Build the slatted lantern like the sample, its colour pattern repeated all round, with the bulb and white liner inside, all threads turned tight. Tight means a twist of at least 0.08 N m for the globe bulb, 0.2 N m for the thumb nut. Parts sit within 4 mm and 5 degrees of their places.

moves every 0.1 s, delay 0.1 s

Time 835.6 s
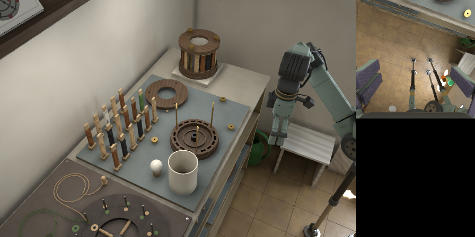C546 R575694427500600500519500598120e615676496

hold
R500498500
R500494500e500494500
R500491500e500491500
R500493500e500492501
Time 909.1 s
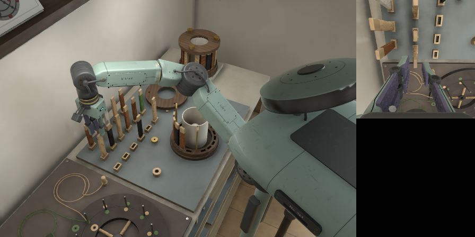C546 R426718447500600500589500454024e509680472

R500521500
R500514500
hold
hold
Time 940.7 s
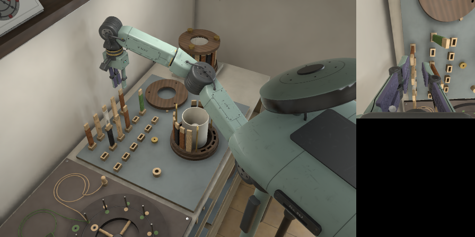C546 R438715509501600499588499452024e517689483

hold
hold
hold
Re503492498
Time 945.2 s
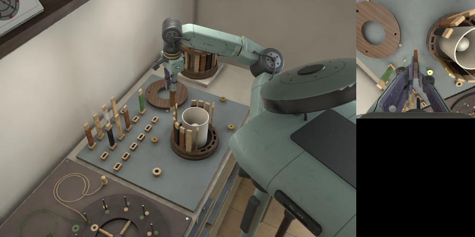C546 R495708496499600501545501411007e581679490

R522506478
R512511482
R505517490
R501520496
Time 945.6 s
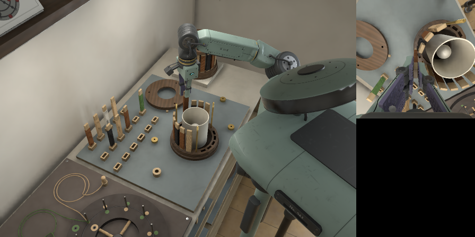C546 R506710488500600501538501408007e592679487

R500514500
R500506500500501500500
hold
R500500500
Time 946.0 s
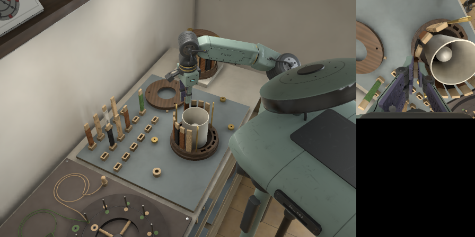C546 R506716487500600500538500408007e593682488

hold
R500501500
R501503500
R501506500
R500509500
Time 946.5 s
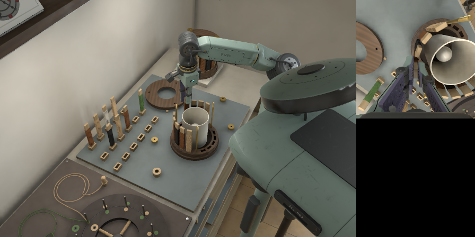C546 R507716487500600500538500407007e593682488

R500512500
R500513500
R500509500
hold
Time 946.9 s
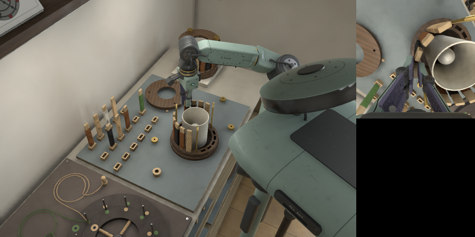C546 R507721487500600500538500407007e594684489

hold
R500500500
R500500500500500500517
hold
hold
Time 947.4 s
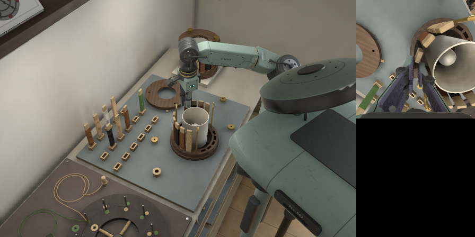C546 R507722487500600500538500407007e594684489

hold
hold
hold
R500498500
R500490500
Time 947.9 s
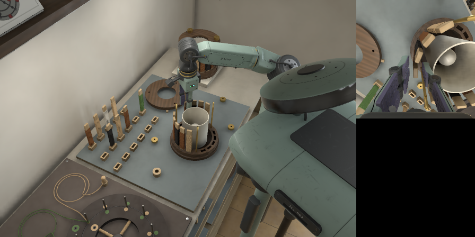C546 R507722487500600500538500407024e594684489

R500480500
R497471500
R492469501500499500500
R480477503500496500500
